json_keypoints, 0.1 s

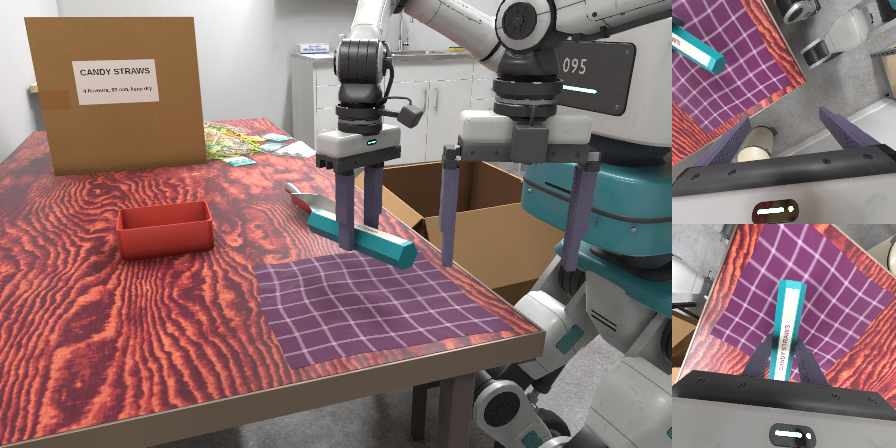R 470 -46 74, 0 0 -100, 92 40 0, 41. L 374 189 127, 0 0 -100, -91 41 0, 128. Camera 747 670 385, -30 -89 -35, -95 32 -1
{"right": {"points": [470.5, -45.9, 194.3, 442.3, -58.2, 74.4, 498.6, -33.8, 74.3]}, "left": {"points": [374.3, 188.5, 247.0, 306.8, 219.0, 127.0, 441.9, 158.7, 126.9]}}

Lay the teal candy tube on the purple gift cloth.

{"right": {"points": [468.0, -28.9, 187.8, 440.9, -35.8, 67.8, 494.9, -22.0, 67.7]}, "left": {"points": [368.8, 196.7, 229.3, 297.9, 218.1, 109.3, 439.8, 176.0, 109.3]}}
